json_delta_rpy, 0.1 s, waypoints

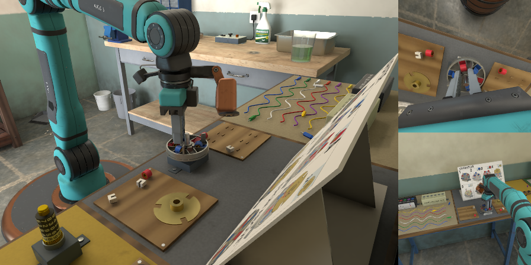R 646 -93 69, 0 0 -100, -40 91 0, 17. Camera 1003 -559 371, -49 75 -45, 85 53 -3

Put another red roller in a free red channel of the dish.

{"arm": {"position": {"x": 0.0, "y": 0.0, "z": 20.0}, "rotation": {"roll": -0.2, "pitch": 0.0, "yaw": -0.1}}}
